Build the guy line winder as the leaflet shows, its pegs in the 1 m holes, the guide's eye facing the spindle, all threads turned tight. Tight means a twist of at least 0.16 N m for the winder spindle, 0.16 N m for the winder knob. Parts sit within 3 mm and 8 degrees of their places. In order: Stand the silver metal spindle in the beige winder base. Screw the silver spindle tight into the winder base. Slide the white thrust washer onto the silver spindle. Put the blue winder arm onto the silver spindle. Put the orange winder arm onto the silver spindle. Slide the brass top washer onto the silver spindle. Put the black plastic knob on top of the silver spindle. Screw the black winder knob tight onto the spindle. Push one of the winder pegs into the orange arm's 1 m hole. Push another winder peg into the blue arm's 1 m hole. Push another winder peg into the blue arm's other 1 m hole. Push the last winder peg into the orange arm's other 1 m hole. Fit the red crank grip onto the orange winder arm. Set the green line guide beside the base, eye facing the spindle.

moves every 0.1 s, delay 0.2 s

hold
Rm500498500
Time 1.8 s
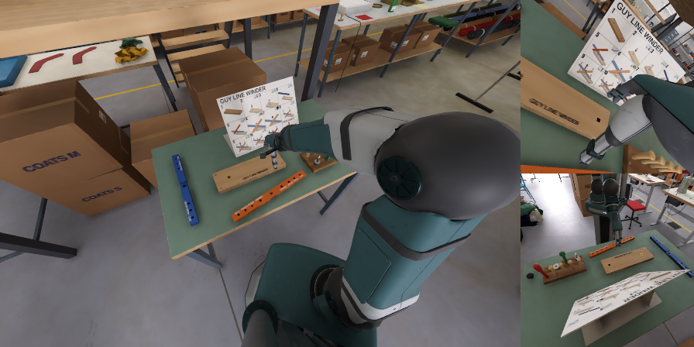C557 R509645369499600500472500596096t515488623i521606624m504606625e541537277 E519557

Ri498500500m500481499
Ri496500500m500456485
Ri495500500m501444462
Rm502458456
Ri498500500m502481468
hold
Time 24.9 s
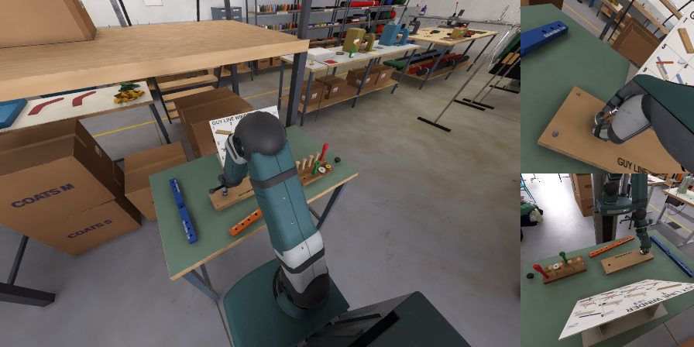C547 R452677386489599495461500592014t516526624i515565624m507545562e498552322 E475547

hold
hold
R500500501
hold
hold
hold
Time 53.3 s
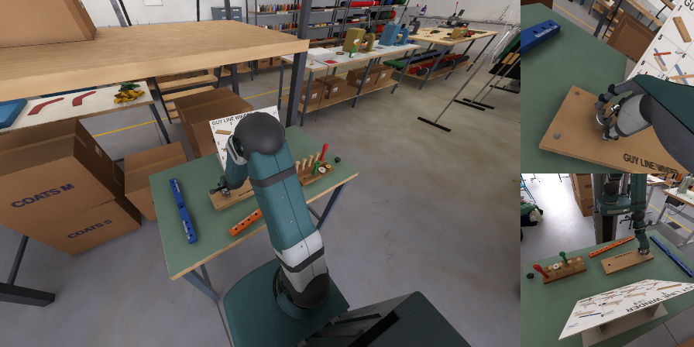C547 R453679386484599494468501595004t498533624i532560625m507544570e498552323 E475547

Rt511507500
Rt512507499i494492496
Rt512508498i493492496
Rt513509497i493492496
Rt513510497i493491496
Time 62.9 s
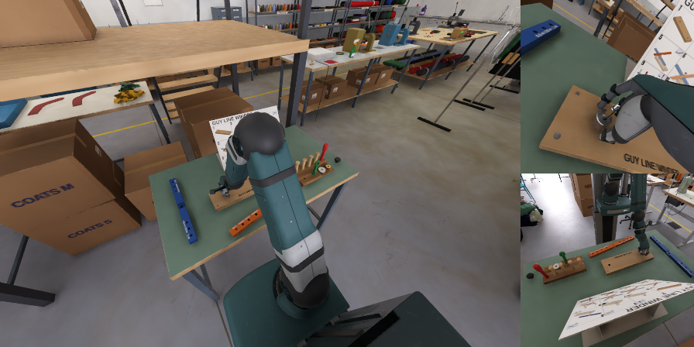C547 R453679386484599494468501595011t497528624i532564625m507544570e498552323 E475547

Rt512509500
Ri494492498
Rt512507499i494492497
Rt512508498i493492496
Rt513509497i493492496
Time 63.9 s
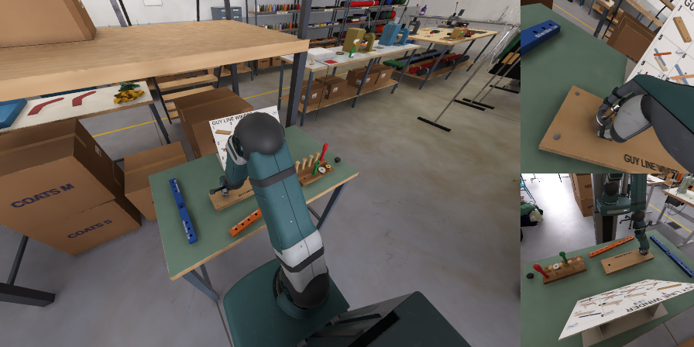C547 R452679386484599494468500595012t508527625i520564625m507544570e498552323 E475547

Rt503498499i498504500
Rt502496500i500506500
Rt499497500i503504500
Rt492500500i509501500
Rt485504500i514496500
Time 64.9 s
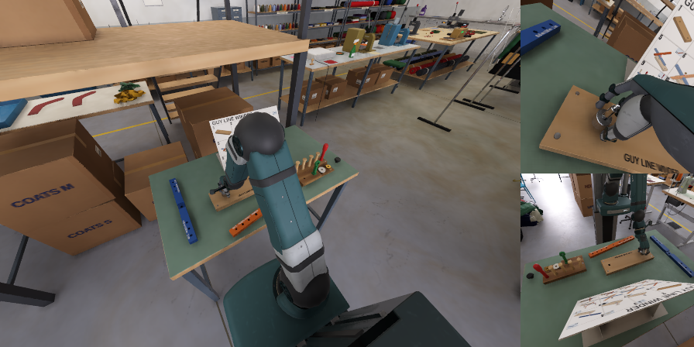C547 R453679386484599494468501595008t497530625i533563625m507544570e498552323 E475547

Rt512508499i494491497
Ri494492497
Rt512507499i493492497
Rt513508498i493492496
Rt513509497i493492496
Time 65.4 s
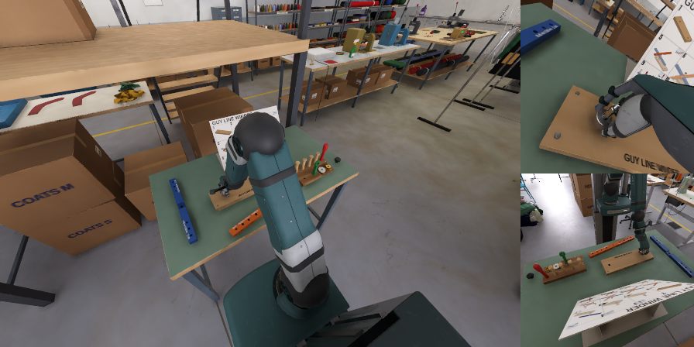C547 R452679386484599494468501595005t501532625i529560625m507544570e497553323 E475547

Rt513511497i493491496
Rt513512496i493491496
Rt512513496
Rt510514496i497489497
Rt504499500i498503501
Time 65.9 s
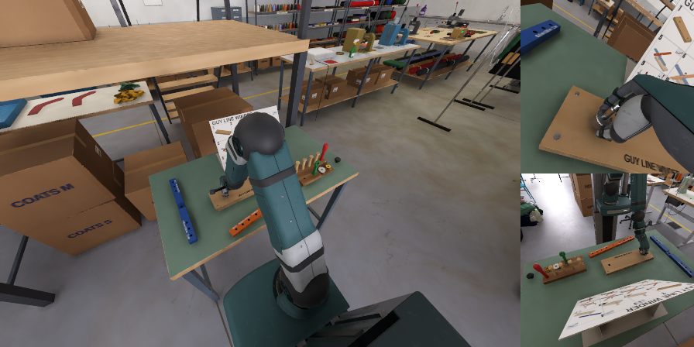C547 R452679386484599494468500595013t510526625i518565624m507544570e497553323 E475547

Rt502496500i499506501
Rt500496500i501505500
Rt494498500i506502500
Rt487502500i512498500
Rt483507500i515494500
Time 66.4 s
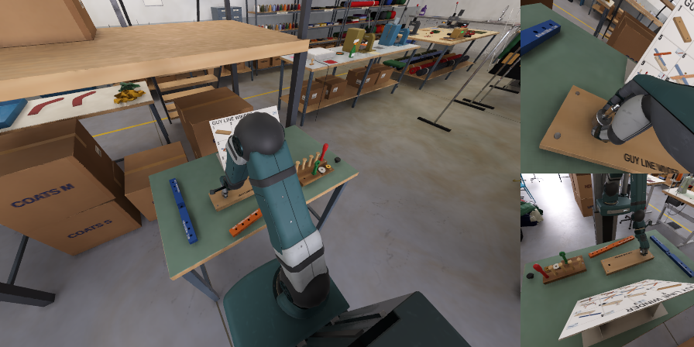C547 R453679386484599494468501595019t514523625i516570625m507544570e498552323 E475547

Rt488509499i512492499
Rt496510499i504491499
Rt505512499i496489498
Rt510513499i493487497
Rt511508500i494491497
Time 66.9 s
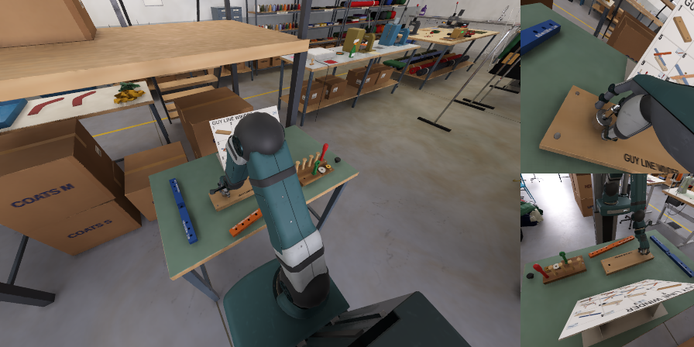C547 R453679386484599494468501595006t498532624i532561624m507544570e498552323 E475547

Rt511508500
Rt512507499i494492497
Rt512508498i493492496
Rt513509497i492492496
Rt513510497i492491496
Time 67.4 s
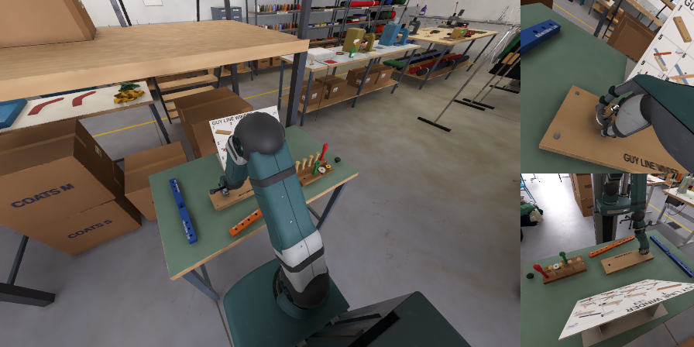C547 R453679386484599494468501595006t502531625i528561625m507544570e498552323 E475547

Rt513511497i494491497
Rt512513497i495490497
Rt511514496
Rt505500499i497502500
Rt503497499i498505500
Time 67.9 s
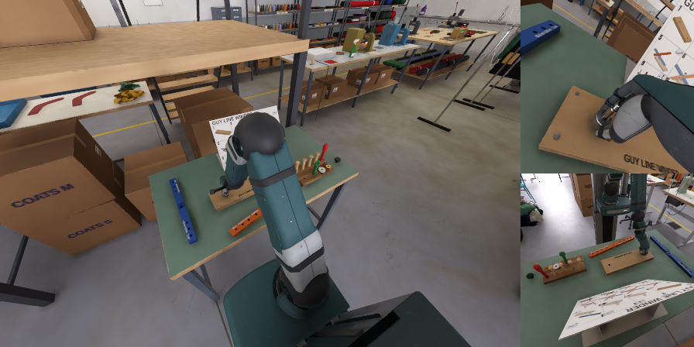C547 R452679386484599494468500595013t511526625i517565625m507544570e497553323 E475547

Rt501496499i499506500
Rt497497500i503503500
Rt490500500i510500500
Rt485505500i515495500
Rt485509500i514492500
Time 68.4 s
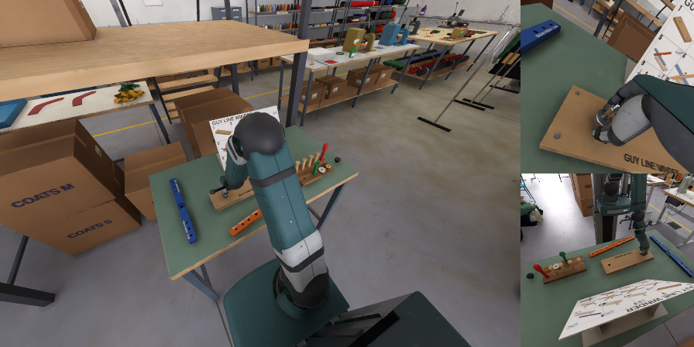C547 R453679386484599494468501595020t513522624i517571625m507544570e498552323 E475547

Rt492510500i507491500
Rt502511500i499490499
Rt509513499i493488497
Rt510512499i493488496
Rt511508500i494491497
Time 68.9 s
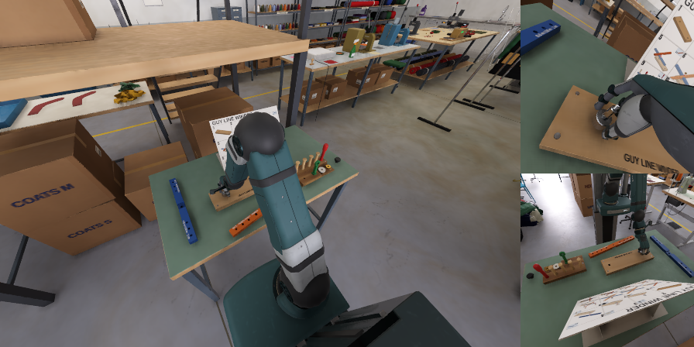C547 R453679386484599494468501595004t498533624i531560625m507544570e498552323 E475547

Rt512507499i495492497
Rt513507499i494492497
Rt513508498i493492496
Rt513509497i492491496
Rt513511497i493491496
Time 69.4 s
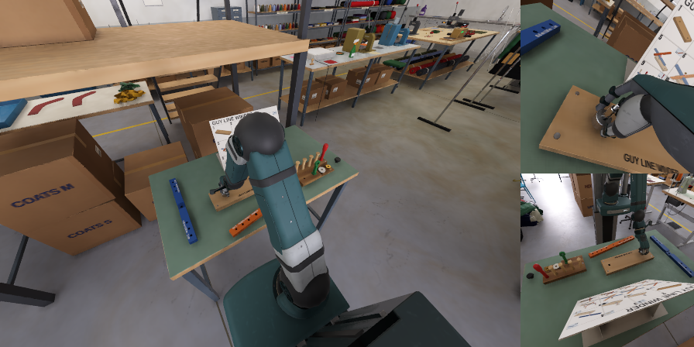C547 R453679386484599494468501595007t502531625i527562625m507544570e497552323 E475547

Rt513512496i494490496
Rt512514496
Ri498489497
Rt503498499i498503500
Rt502496499i499506500
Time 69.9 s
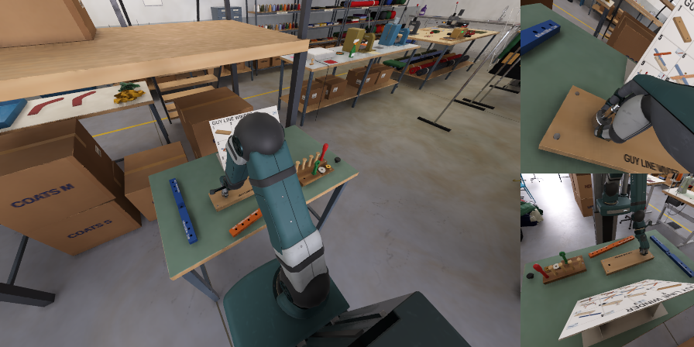C547 R452679386484599494468500595013t512526625i517565624m507544570e497553323 E475547

Rt499496499i501505500
Rt493499500i507502500
Rt486503500i513497500
Rt484508500i515493500
Rt489509500i511492500
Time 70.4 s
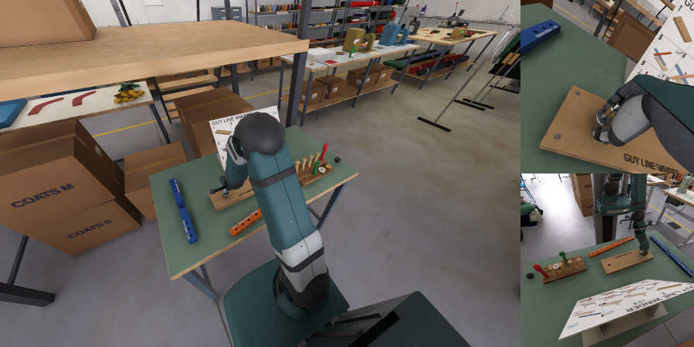C547 R453679386484599494468501595020t510523624i520570625m507544570e498552323 E475547

Rt498510500i502491499
Rt506512500i495488498
Rt510513499i492487497
Rt511508500i494491498
Rt512507500
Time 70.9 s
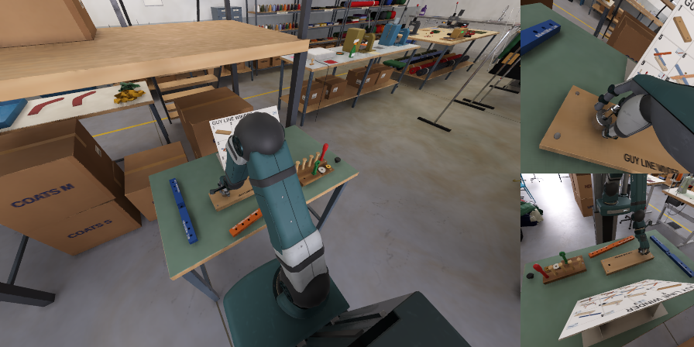C547 R453679386484599494468501595003t499533624i530560624m507544570e498552323 E475547

Rt512507499i494492496
R500501500t513508498i494492496
Rt514509497i493492495
Rt514510497i493491496
Rt513511497i493491497
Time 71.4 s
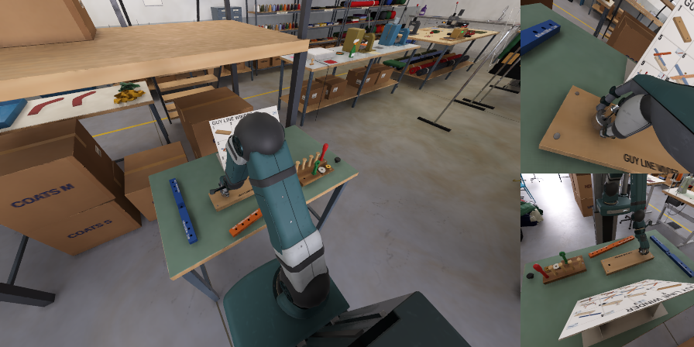C547 R452679386484599494468501595008t503530625i526562625m507544570e497553323 E475547

Rt512513496i494490497
hold
Rt505500499i497502500
Rt503497499i499505500
Rt501496499i500506500
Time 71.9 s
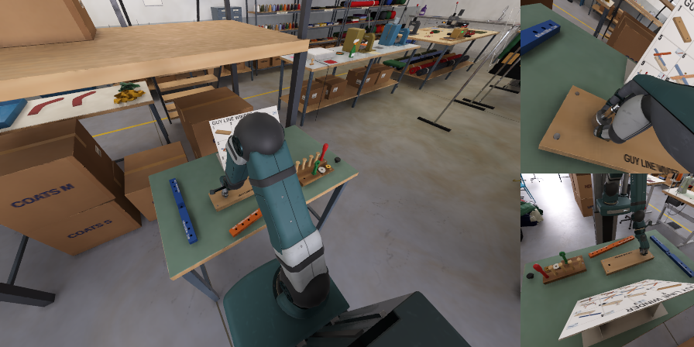C547 R452679386484599494468500595014t513526625i516565624m507544570e497553323 E475547

Rt496498500i505503500
Rt489501500i511499500
Rt484506500i515494500
Rt485508500i513492500
Rt494509500i506491499
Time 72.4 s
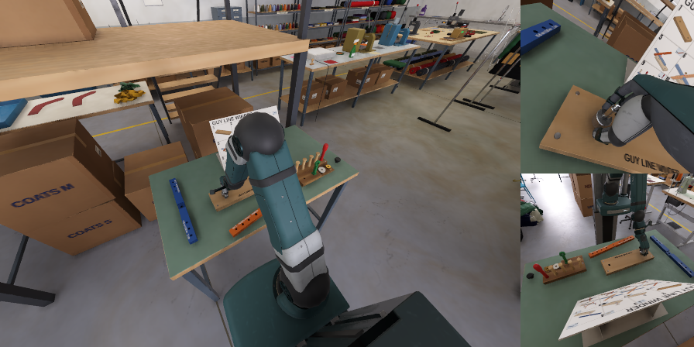C547 R453679386484599494468501595019t507523624i523570625m507544570e497553323 E475547

Rt504512500i498489499
Rt510514499i493487497
Rt512509500i493491498
Ri494492497
Rt512507499i494492497
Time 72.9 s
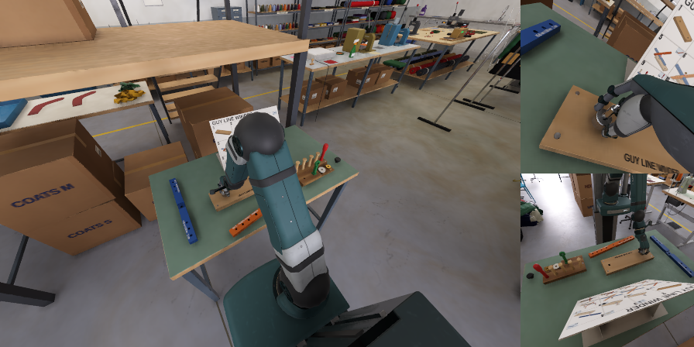C547 R453679386484599494468501595003t499533624i531559625m507544570e497553323 E475547

Rt512508498i494492496
Rt513509497i493492496
Rt513510497i492492496
Rt513511497i493491497
Rt513513497i494490497
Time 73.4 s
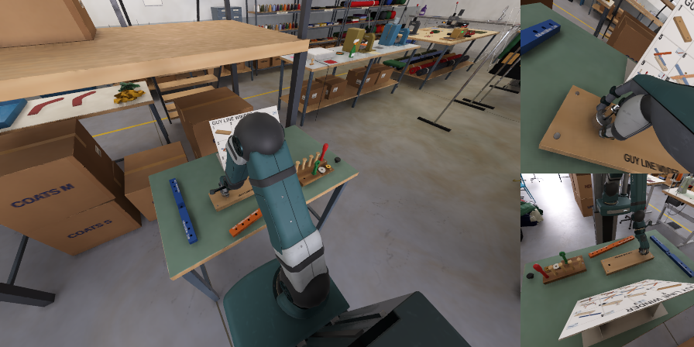C547 R452679386484599494468501595009t504529624i525563625m507544570e497553323 E475547

Rt511514496i496490497
Rt505500499i496502500
Rt503498499i498504500
Rt502496499i499506500
Rt498497500i502504500
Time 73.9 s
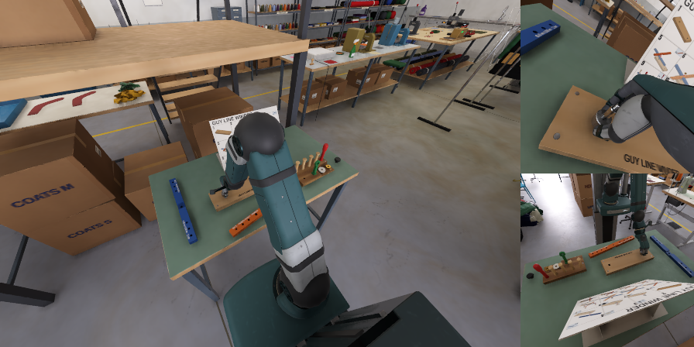C547 R452679386484599494468500595015t513525625i516567625m507544570e497553323 E475547

Rt491500500i508501500
Rt485504500i514496500
Rt485508500i515492500
Rt490509500i509491500
Rt500511500i501490499
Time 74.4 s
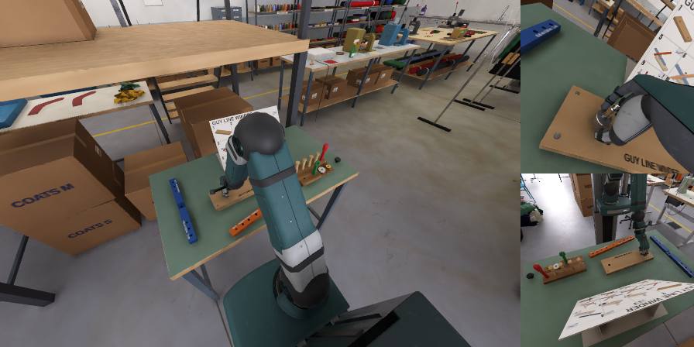C547 R453679386484599494468501595017t503525624i526569625m507544570e497553323 E475547

Rt508513499i494488497
Rt511513499i493488496
Rt511508500i494491497
Rt512507499i494492497
Rt512507499i493492497
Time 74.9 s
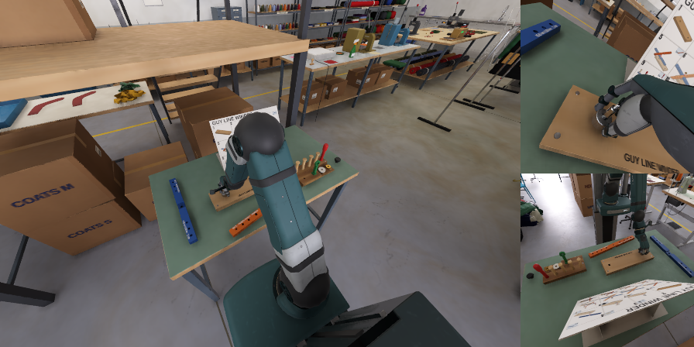C547 R453679386484599494468501595003t499534624i530560625m507544570e497553323 E475547

Rt513508498i493492496
Rt513509497i493491496
Rt513511497i493491496
Rt513512496i494490496
Rt512513496i495490496
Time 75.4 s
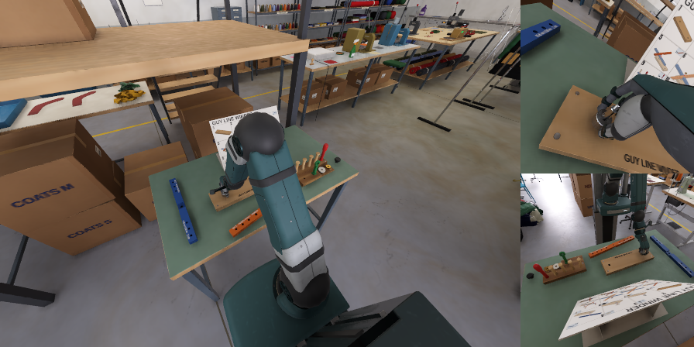C547 R452679386484599494468500595011t505528625i523563625m507544570e497553323 E475547

Rt510514496i497489497
Rt504499499i498503500
Rt502496499i499506500
Rt500496499i501505500
Rt494498500i506503500
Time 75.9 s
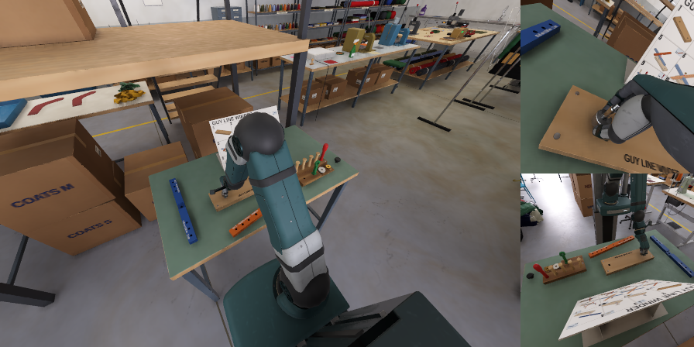C547 R452679386484599494468500595015t514525624i515567624m507544570e497553323 E475547

Rt487502500i512498500
Rt484507500i515493500
Rt488509500i512491500
Rt496510500i504491499
Rt505512500i497489498
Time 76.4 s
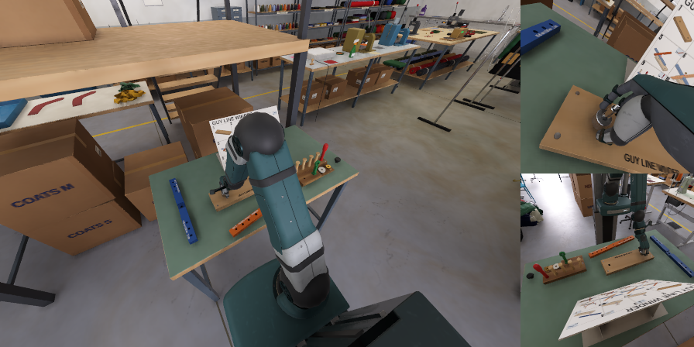C547 R453679386484599494468501595014t500526624i529567625m507544570e497553323 E475547

Rt510513499i493488497
Rt512508500
Ri494492498
Rt512507499i494492497
Rt512508498i493492496
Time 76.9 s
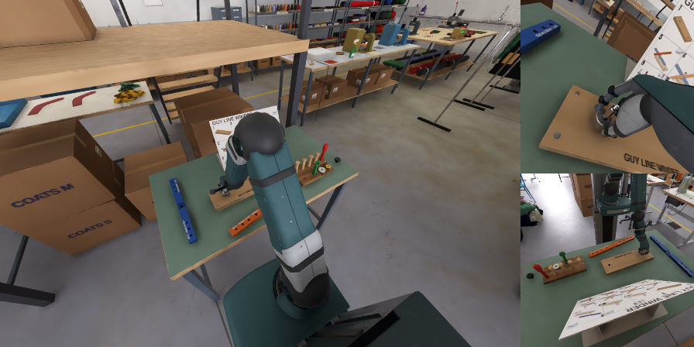C547 R453679386484599494468501595004t500533624i530559624m507544570e497553323 E475547

Rt513509497i493492496
Rt513510497i492492496
Rt513511497i493491497
Rt513513497i494490497
Rt511514496i496489497
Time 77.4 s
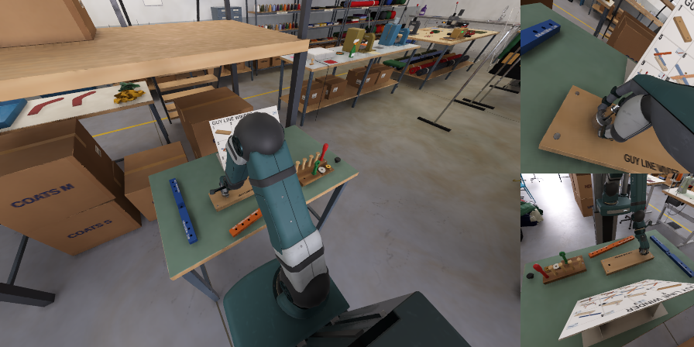C547 R452679386484599494468500595011t507528624i522564624m507544570e497553323 E475547

Rt505500499i496502500
Rt502497499i498505500
Rt501496499i500506500
Rt497498500i504504500
Rt490501500i510500500
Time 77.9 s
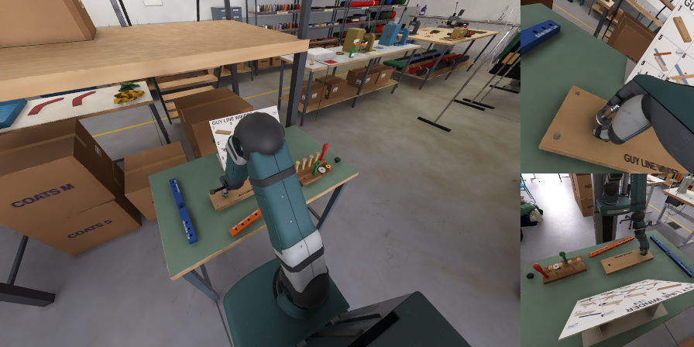C547 R453679386484599494468500595017t514524624i515568625m507544570e497553323 E475547

Rt485505500i515495500
Rt485508500i514492500
Rt492509500i507491499
Rt502511500i499490499
Rt509513499i493487497
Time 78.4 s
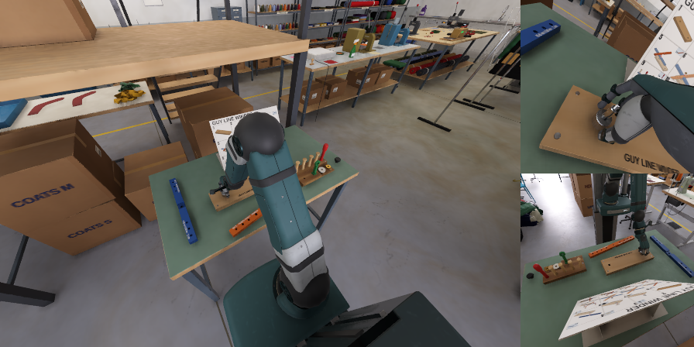C547 R453679386484599494468501595012t498528624i532565625m507544570e497553323 E475547

Rt511512499i493488497
Rt511508500i494491497
Rt512507500i494492497
Rt513507499i494492497
Rt513508498i493492496
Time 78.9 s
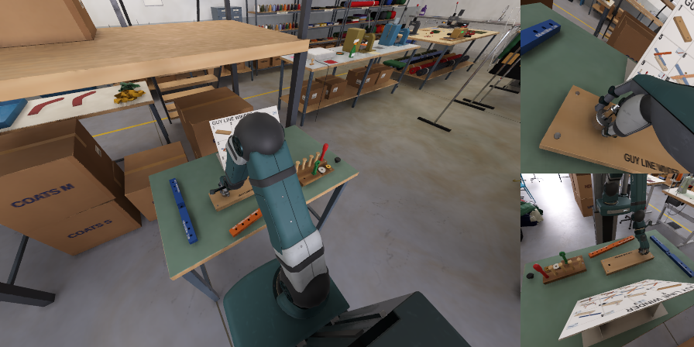C547 R453679386484599494468501595004t500533625i529560625m507544570e497553323 E475547

Rt513509497i493491496
Rt514511497i493491496
Rt513512496i494490496
Rt512514496i495490496
Ri497489497
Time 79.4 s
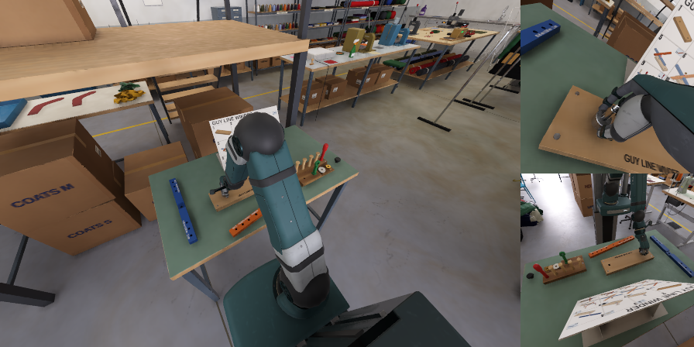C547 R452679386484599494468500595012t508527625i521564625m507544570e497553323 E475547

Rt503499499i498504500
Rt502496499i500506500
Rt499496499i502505500
Rt493499500i507502500
Rt486503500i513497500
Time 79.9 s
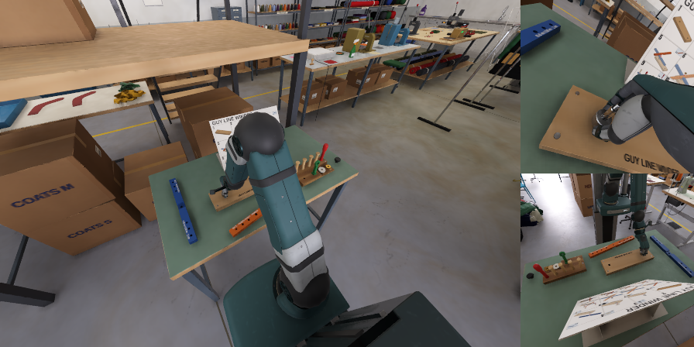C547 R453679386484599494468500595018t514524624i515569624m507544570e497553323 E475547

Rt484508500i515493500
Rt489509500i511492500
Rt498510500i502491499
Rt506512500i495488498
Rt510513499i492487497
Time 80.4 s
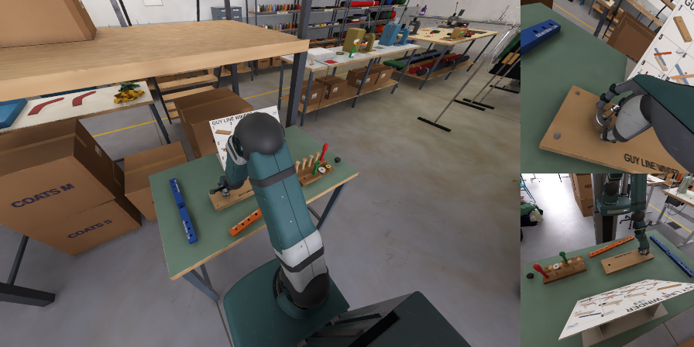C547 R453679386484599494468501595009t497530624i533564625m507544570e497553323 E475547

Rt511508500i494491498
Rt512507499
Rt512507499i494492497
R500501500t513508498i494492496
Rt513509498i493492496
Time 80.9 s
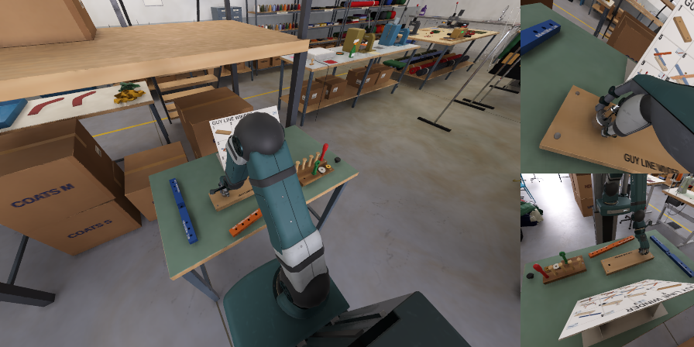C547 R452679386484599494468501595005t501532625i529560625m507544570e497553323 E475547

Rt514510497i493492496
Rt514511496i493491496
Ri494490496
Rt510514496i496489497
Rt504500500i497503501
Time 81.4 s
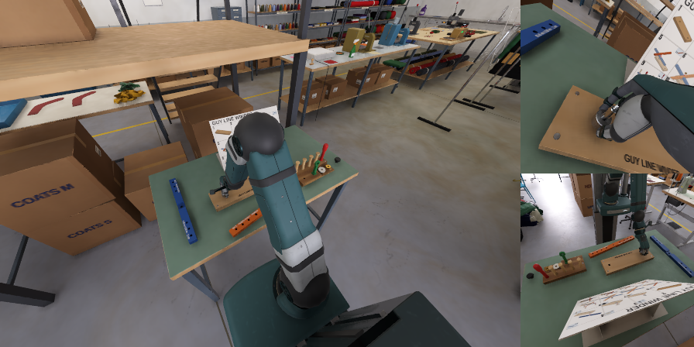C547 R452679386484599494468500595013t509527625i519564624m507544570e497553323 E475547

Rt502497500i499506501
Rt501496500
Rt496497500i505503500
Rt489501500i511499500
Rt484506500i515494500
